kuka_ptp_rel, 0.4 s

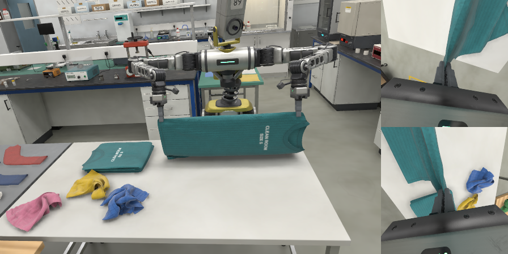R joints 103 74 -102 115 84 -78 -48, 435 -328 1053, 26 0 -97, 97 1 26, 3. L joints 104 71 -102 117 83 -78 -43, 433 306 1053, 27 0 -96, -96 -1 -27, 4. Torso joints 485. Base. Camera 1632 -22 1571, -90 -13 -42, -10 99 -8

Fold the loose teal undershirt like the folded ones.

R: PTP_REL {A1 0.06, A2 3.91, A3 0.56, A4 5.37, A5 -0.71, A6 -1.08, A7 1.46}
R: GRIP(1.1)
L: PTP_REL {A1 0.10, A2 3.78, A3 0.50, A4 5.53, A5 -0.71, A6 -1.12, A7 1.73}
L: GRIP(0.4)
SET_base({forward 25.5, left 0.0, turn_left 0.00})
